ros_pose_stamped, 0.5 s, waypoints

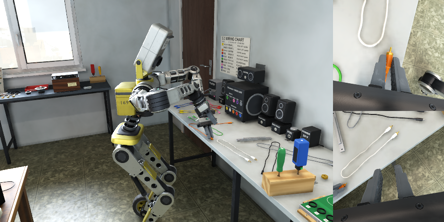R 423 -225 211, 57 0 -82, 1 -100 0, 23. L 423 1 21, 28 -50 -82, -87 -49 0, 10. Base. Camera 306 -1468 698, -9 94 -33, 100 9 -4
right_pose: {position: {x: 0.4229, y: -0.2245, z: 0.2106}, orientation: {x: -0.955, y: -0.003, z: -0.298, w: 0.001}}
right_gripper: {position: 0.0227}
left_pose: {position: {x: 0.4228, y: 0.0006, z: 0.0207}, orientation: {x: 0.822, y: -0.484, z: 0.258, w: 0.152}}
left_gripper: {position: 0.0103}
base: {forward: 0.0000, left: 0.0000, turn_left: 0.000}

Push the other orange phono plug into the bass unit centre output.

right_pose: {position: {x: 0.4229, y: -0.2247, z: 0.2107}, orientation: {x: -0.955, y: -0.003, z: -0.298, w: 0.001}}
left_pose: {position: {x: 0.4214, y: 0.0047, z: 0.0243}, orientation: {x: 0.822, y: -0.484, z: 0.258, w: 0.152}}
left_gripper: {position: 0.0273}
base: {forward: 0.0003, left: -0.0001, turn_left: 0.000}
